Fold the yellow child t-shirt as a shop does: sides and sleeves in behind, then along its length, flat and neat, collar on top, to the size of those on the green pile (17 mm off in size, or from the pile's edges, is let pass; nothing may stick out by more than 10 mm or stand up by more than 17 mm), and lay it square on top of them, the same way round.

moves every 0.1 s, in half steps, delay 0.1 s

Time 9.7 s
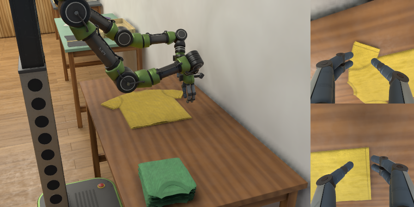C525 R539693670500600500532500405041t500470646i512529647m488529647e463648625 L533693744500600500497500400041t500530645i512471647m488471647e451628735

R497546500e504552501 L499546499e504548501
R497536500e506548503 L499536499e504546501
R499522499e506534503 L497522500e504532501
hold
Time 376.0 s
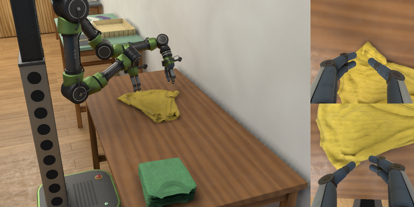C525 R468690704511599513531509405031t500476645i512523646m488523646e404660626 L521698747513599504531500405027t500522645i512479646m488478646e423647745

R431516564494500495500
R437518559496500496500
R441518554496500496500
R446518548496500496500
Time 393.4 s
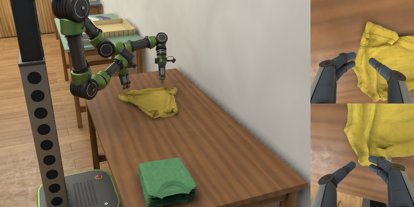C525 R452697732500598520542518411030t500476645i512523647m488523647e412661634 L506699759501600500505500400031t500524645i512477646m488477646e422647750

R534472423503534506500 L454462487500466497500
R541474415502536507500 L449464485500462497500
R545476408502538507500 L443466482500460497500
R548480402502540507500 L437468479500458497500
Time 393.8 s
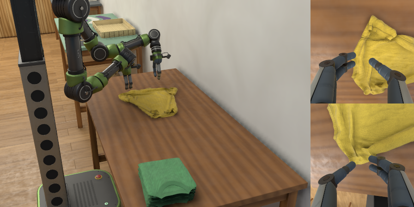C525 R457693721500598521526520406030t500476645i512523647m488523647e408660628 L499694757502600501522500402031t500524645i512477646m488477646e414651748

R548484400500540508500 L434472477499456499500
R549488398500542508500 L431476474499454499500
R549492401499542510500 L430480470499454499500
R549496404497540509500 L431484468499454499500
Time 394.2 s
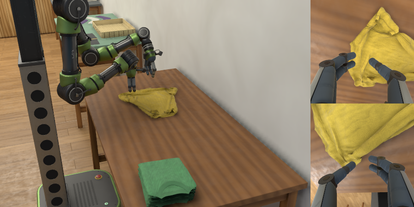C525 R465691705500598522503522403030t500476645i512523647m488523647e401660623 L489689754503600501546499411031t500524645i512477646m488477646e402657744

R547498409497538509500 L431488465499454499500
R545500414496538507500 L432494464499456499500
R543504419495536509500 L434500462499458499500
R539506424493534507500 L435504464499460501500
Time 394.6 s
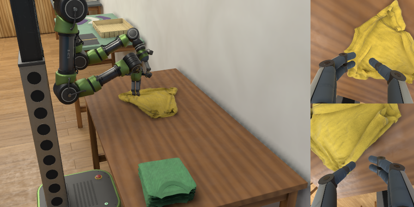C525 R473691690500598521481521404030t500476645i512523647m488523647e395659623 L478688748504600501567498425030t500524645i512477646m488477646e387660739

R536508430493532507500 L437508462499462501500
R535510434492532506500 L439510462499462501500
R534510441492530506500 L442512462499464501500
R531510444492528506500 L444514464499466501500
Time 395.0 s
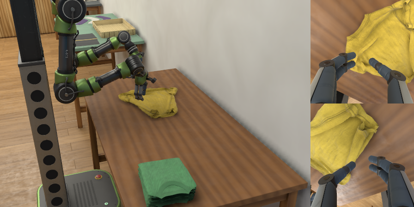C525 R480692677499598517460516410030t500476645i512523647m488523647e394659626 L467689741503600501583498444030t500524645i512477646m488477646e370660735

R528510450492526506500 L447514463499468501500
R525512453493524504500 L451516465499470501500
R524512457493522504500 L452516466499472501500
R523510458493520504500 L455514469499474501500
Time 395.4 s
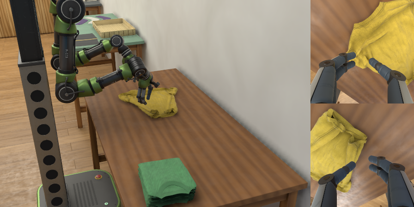C525 R485694669498599514448511415030t500476645i512523647m488523647e395659628 L459692735501600501591499459030t500524645i512477646m488477646e359659735

R522510463493520504500 L459514470499476501500
R519510465494518503500 L462512473499478501500
R516510468494518503500 L465514473499480501500
R513506474496514502500 L470512477499484501500
